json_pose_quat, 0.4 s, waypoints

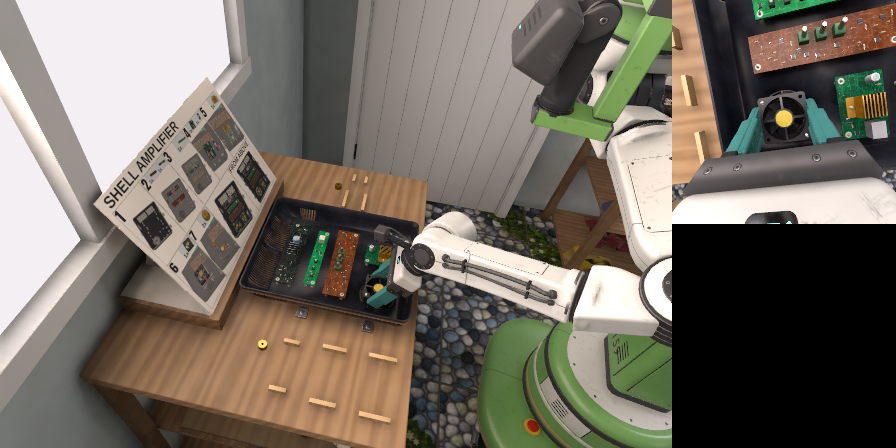R 611 250 32, 45 7 -89, 17 -99 0, 59. Base. Camera 548 789 778, 21 -66 -72, -93 -37 7
{"arm": {"position": [0.611, 0.250, 0.032], "rotation": [0.018, -0.968, -0.083, -0.234], "gripper": 0.059}, "base": [0.000, 0.000, 0.000]}

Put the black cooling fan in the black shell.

{"arm": {"rotation": [0.018, -0.968, -0.084, -0.236], "gripper": 0.074}}
